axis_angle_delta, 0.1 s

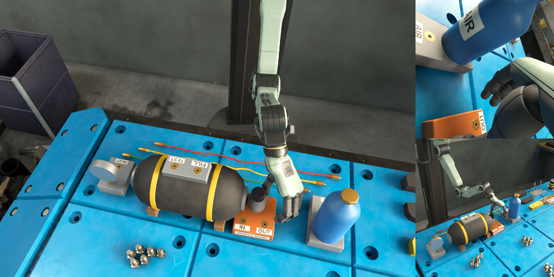R 777 -55 904, 19 -28 -94, 84 54 1, 66, tips 25 14 148, 27 100 150, 5 98 150, -16 101 146. Base. Camera 1200 -240 1790, -60 -1 -80, 2 100 -3

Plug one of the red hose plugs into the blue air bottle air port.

position: -0.2 -0.5 1.2; rotation: 0.39 0.15 -0.91 5.1; gripper: 9.3; thumb: -0.8 -2.7 -0.3; index: 0.0 0.1 0.0; middle: 0.0 0.2 0.0; ring: 0.0 0.1 0.0
base: 0.0 0.0 -0.1
